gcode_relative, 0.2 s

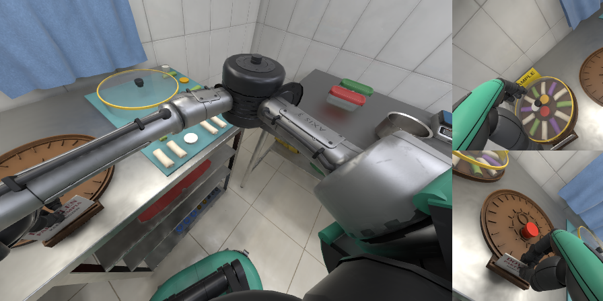R 372 181 65, 10 -3 -99, 89 46 8, 0, tips 15 41 124, 23 51 126, 6 52 124, -10 43 56, -22 42 51. L 337 480 299, 0 1 -100, -94 -33 0, 96, tips 15 12 123, 21 -106 124, 4 -106 125, -13 -107 122, -28 -104 102. Base. Head -26 38. Camera 181 -38 386, 53 -34 -78, -43 -90 11

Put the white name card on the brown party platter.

T1 G91 G1 X-0.2 Y0.3 Z-3.1
T1 M100 (thumb) -0.9 -0.3 -0.3
